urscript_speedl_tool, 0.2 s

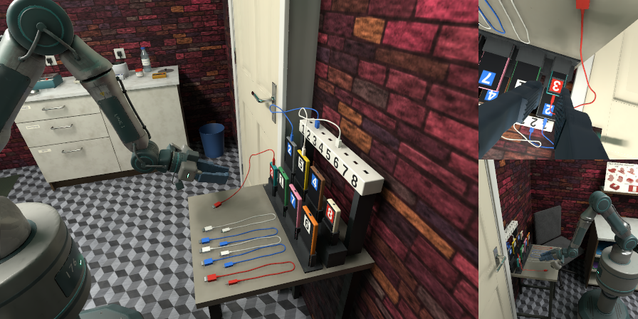R -78 492 729, 88 42 20, -22 -1 98, 23. Base. Camera 1360, -3 52 85, 100 6 0

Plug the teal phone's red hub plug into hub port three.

speedl(in_tool([0.043, -0.003, 0.007, -0.13, 0.83, -0.11]), a=5)
rq_move(189)
set_base([0.000, 0.000, 0.00])
